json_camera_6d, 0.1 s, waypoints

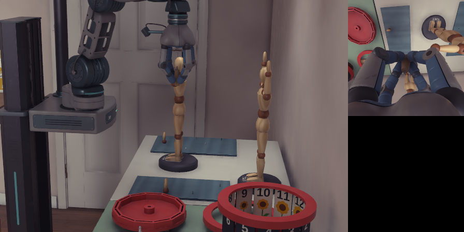R 10 -116 1587, -1 97 25, 82 -13 55, 14, tips 0 -16 157, 16 0 158, 0 16 157, -16 0 158. Base. Camera 631, 1 -97 -25
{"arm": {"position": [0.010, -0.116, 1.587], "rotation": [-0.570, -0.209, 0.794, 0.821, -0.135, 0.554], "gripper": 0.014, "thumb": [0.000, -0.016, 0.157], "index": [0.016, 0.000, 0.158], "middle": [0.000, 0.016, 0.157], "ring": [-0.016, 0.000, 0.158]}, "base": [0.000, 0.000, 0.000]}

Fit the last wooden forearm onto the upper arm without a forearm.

{"arm": {"position": [0.000, -0.156, 1.618], "rotation": [-0.571, -0.168, 0.803, 0.821, -0.105, 0.562], "gripper": 0.000, "thumb": [0.000, -0.009, 0.154], "index": [0.003, 0.000, 0.150], "middle": [0.000, 0.004, 0.151], "ring": [-0.002, 0.000, 0.150]}, "base": [0.000, 0.000, 0.000]}
